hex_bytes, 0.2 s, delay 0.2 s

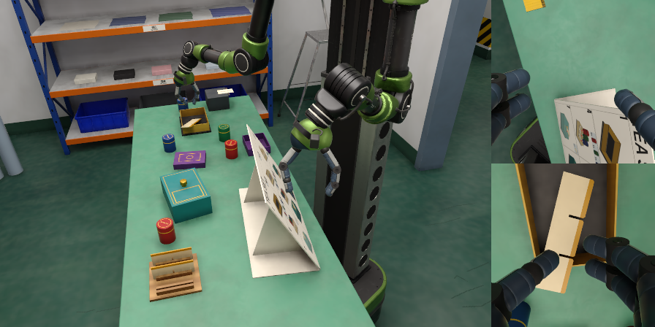R -289 728 1664, 9 99 6, 97 -10 22, 21, tips 0 -21 146, 12 17 147, -12 17 147. L 119 532 713, -5 93 -38, -99 1 15, 72, tips 0 45 145, 12 -44 147, -12 -44 147. Base. Camera 867, -2 54 84, 100 5 0

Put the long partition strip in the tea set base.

7217B088D83A6A595D8D48008008008008008008008008008008008008008008006E2800800800800800800800800800800800800
